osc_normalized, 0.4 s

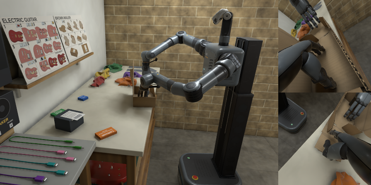R 532 -333 907, -3 -43 -90, 6 90 -43, 50, tips 35 81 92, 33 143 96, 6 154 101, -22 144 97. L 563 -6 857, 7 -1 -100, -12 99 -2, 96, tips 17 10 122, 29 -106 123, 6 -107 124, -18 -107 121. Base. Camera 589 1388 1465, 1 -93 -37, -100 -1 2

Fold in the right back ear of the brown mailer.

[-0.462, 0.029, -0.025, 0.010, 0.000, 0.011, -0.05, 0.000, 0.000, 0.000, 0.000, 0.000, 0.000, 0.000, 0.000, 0.000, 0.000, 0.000, 0.000, 0.000, 0.000, 0.000, 0.000, 0.000, 0.000, -1.00, 0.000, 0.000, 0.000, 0.000, 0.000, 0.000, 0.000, -0.009, 0.000, 0.000, 0.000, 0.000, 0.000, 0.000, 0.000]
